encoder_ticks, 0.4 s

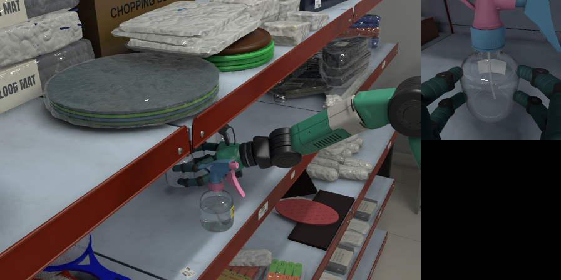R joints 42 21 105 -40 -25 122, 605 -396 61, 87 -42 -26, -43 -90 0, 63, tips 18 -41 146, 18 38 146, -18 37 146, -18 -40 146. Torso joints 781. Camera 806 671 666, -22 -87 -44, -96 26 -3
2524,2282,3243,1598,1761,3441,63,18,-41,146,18,38,146,-18,37,146,-18,-40,146,781

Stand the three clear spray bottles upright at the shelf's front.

2530,2271,3260,1599,1755,3439,48,18,-31,146,18,26,145,-18,23,144,-18,-26,144,781
